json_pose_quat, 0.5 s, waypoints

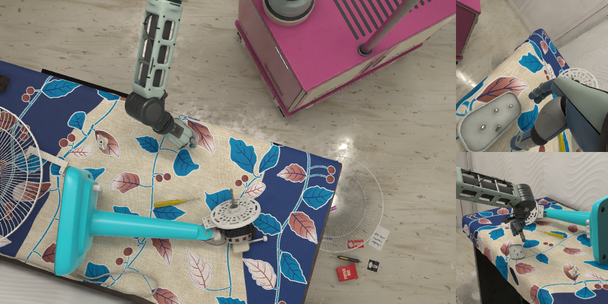R 839 232 70, 19 5 -98, -62 78 -8, 64, tips 13 0 105, 20 77 106, 5 78 105, -8 34 55, -18 33 50. Camera 784 449 1352, -4 -9 -100, -88 47 0
{"arm": {"position": [0.839, 0.232, 0.070], "rotation": [0.100, -0.334, 0.937, -0.008], "gripper": 0.064, "thumb": [0.013, 0.000, 0.105], "index": [0.020, 0.077, 0.106], "middle": [0.005, 0.078, 0.105], "ring": [-0.008, 0.034, 0.055], "little": [-0.018, 0.033, 0.050]}}

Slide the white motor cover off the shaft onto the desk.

{"arm": {"position": [0.807, 0.289, 0.095], "rotation": [0.249, -0.544, 0.798, -0.070], "gripper": 0.047, "thumb": [0.013, 0.013, 0.105], "index": [0.020, 0.069, 0.105], "middle": [0.005, 0.071, 0.105]}}
